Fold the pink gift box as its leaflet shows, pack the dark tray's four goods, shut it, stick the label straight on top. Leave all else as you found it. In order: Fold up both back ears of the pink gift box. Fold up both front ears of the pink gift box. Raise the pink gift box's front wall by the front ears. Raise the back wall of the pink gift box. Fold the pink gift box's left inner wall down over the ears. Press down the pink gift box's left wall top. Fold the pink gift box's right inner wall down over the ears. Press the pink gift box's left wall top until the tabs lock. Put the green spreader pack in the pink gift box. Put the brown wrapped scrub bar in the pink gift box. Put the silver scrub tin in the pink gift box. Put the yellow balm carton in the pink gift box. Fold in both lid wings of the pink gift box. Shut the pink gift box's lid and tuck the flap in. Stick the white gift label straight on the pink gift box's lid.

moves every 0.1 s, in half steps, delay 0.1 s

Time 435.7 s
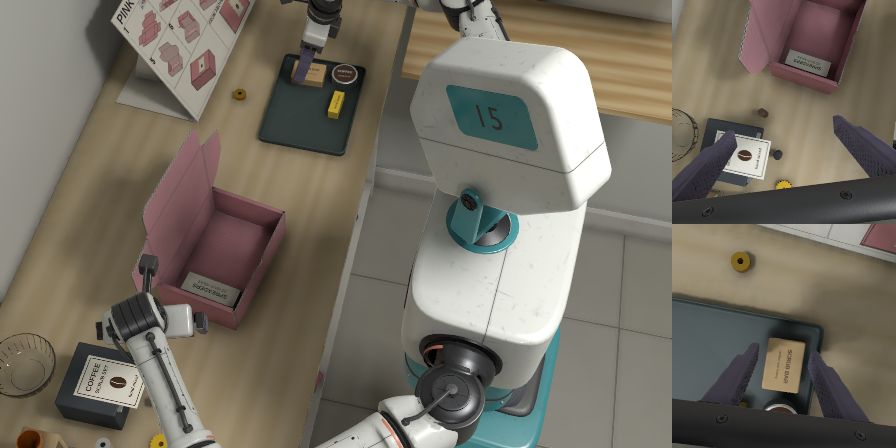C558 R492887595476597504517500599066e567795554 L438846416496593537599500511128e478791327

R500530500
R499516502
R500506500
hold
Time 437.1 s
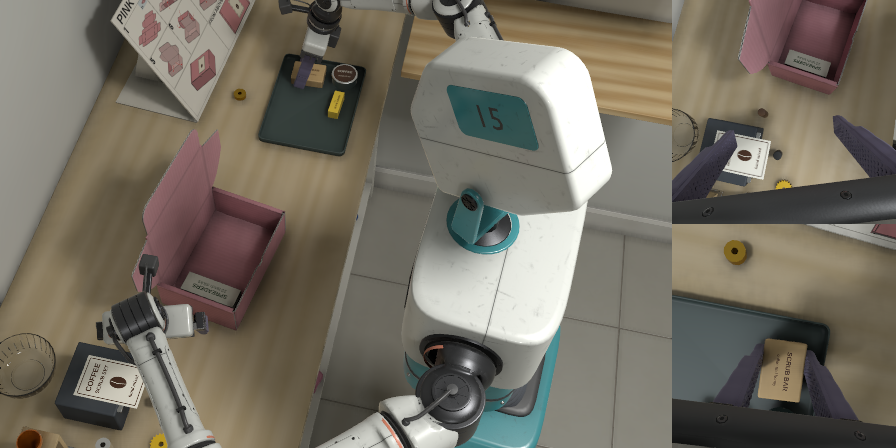C558 R492892595476597504517501599052e565797554 L438846416496593537599500511128e478791327

R497432490e523462506
R485432459500502500500
R472452426500504500500
R462470406500506500500
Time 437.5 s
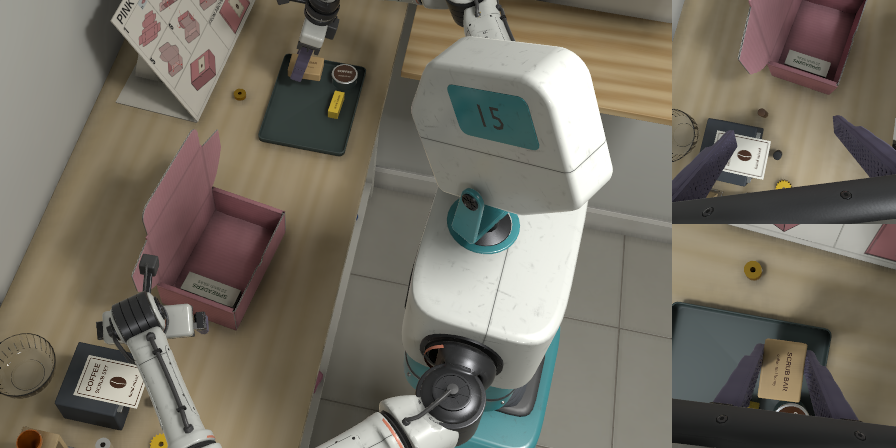C558 R490880589476597504518500598052e569791555 L438846416496593537599500511128e478791327

R459480396498506499500
R460482392498504499500e481482496
R458482391497504500500e475480494
R458484394497506500500e464482491
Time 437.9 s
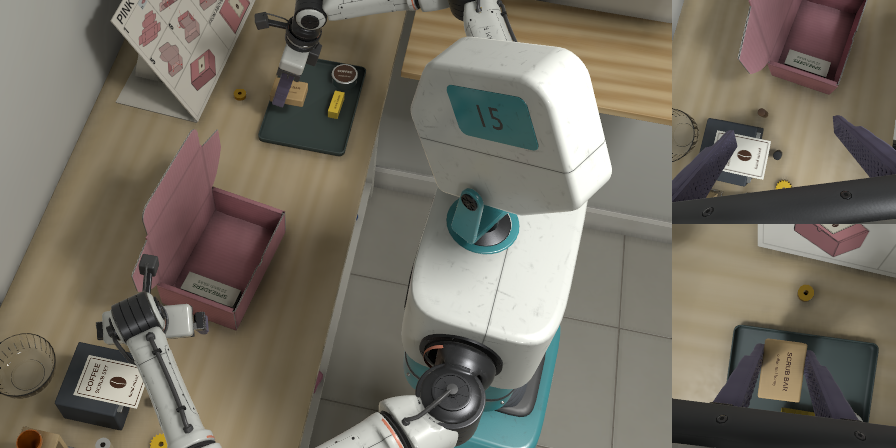C558 R480875563476597505523500597052e567786554 L438846416496593537599500511128e478791327

R458484394500506500500e457482488
R458484394500504500500e452482485
R460482392497504500500
R461484393497506500500
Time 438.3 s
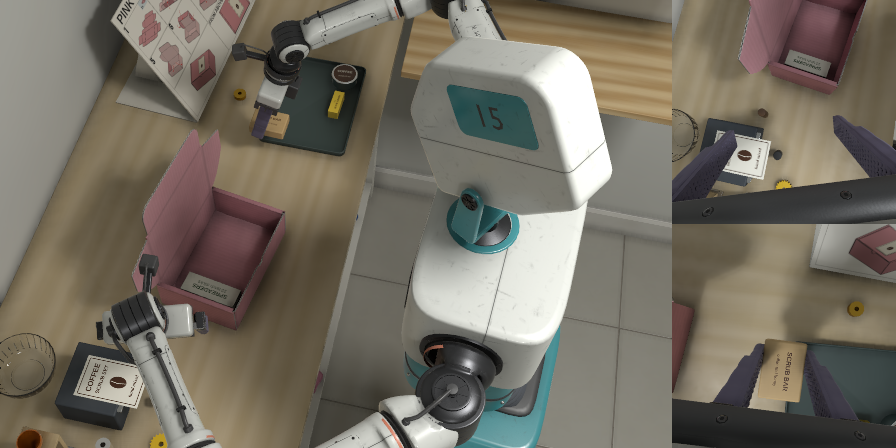C558 R471871539477597506527500596052e556782551 L438846416496593537599500511128e478791327

R458486394500506500500
R458490394500504500500e428486463
R460496392497504500500e426488456
R460500392497504500500e426492452
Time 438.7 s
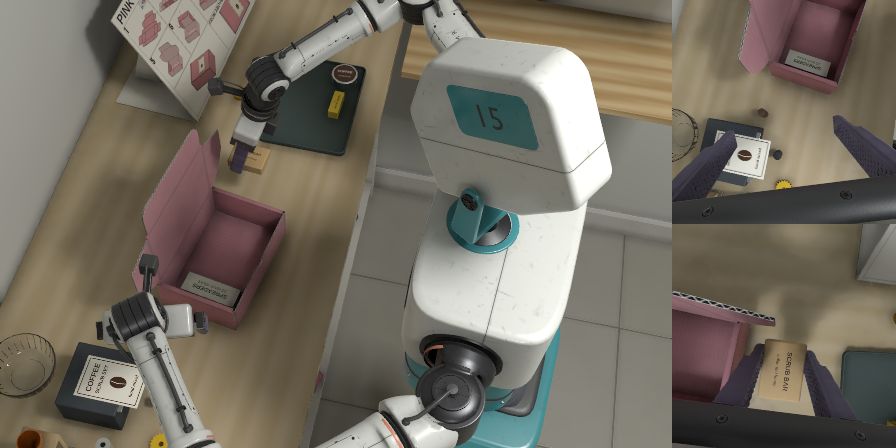C558 R463869518477597507530500595052e545780545 L438846416496593537599500511128e478791327

R458502394500504500500
R458500394500506500500
R458500394499506502500
R460502392499504502500e435504426
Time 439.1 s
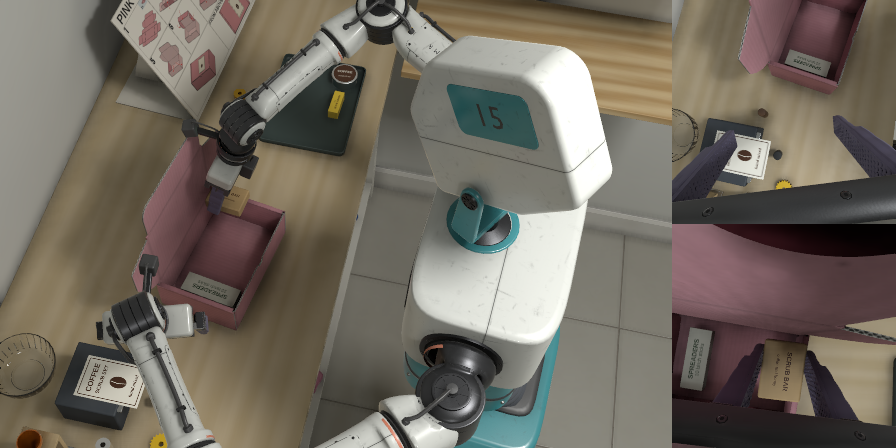C558 R452869491478597508535500594052e525780529 L438846416496593537599500511128e478791327

R461502400499504502500e442502423
R476500438
hold
hold
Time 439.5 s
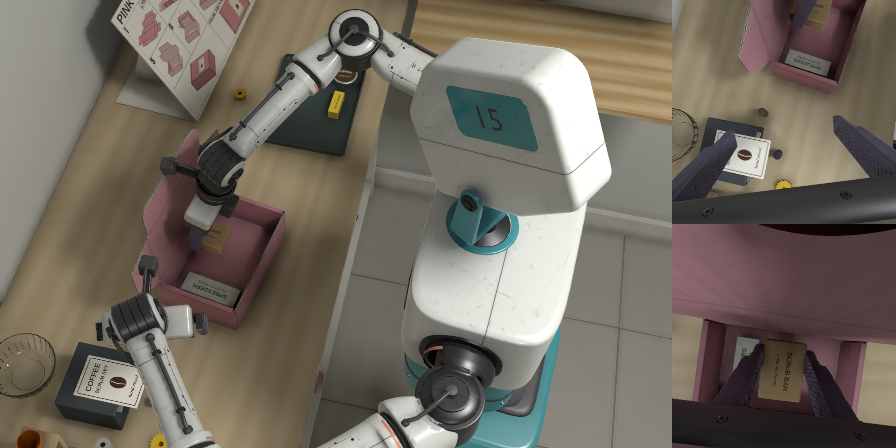C558 R447869477477597508536501593052e517780518 L437846416496593537599500511128e478791327

hold
R500526500
R500552500
R500562500
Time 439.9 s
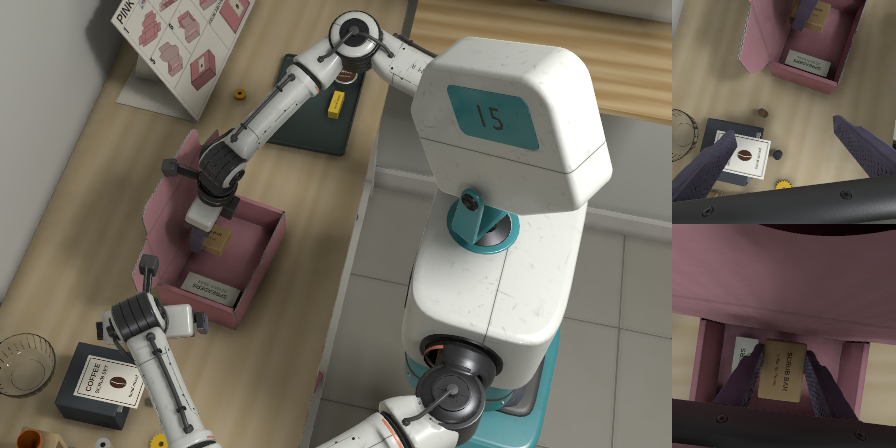C558 R447874477477597508536501593052e517782518 L438846416496593537599500511128e478791327

R500560500
R500558500e493528490
R500552500
R500540500
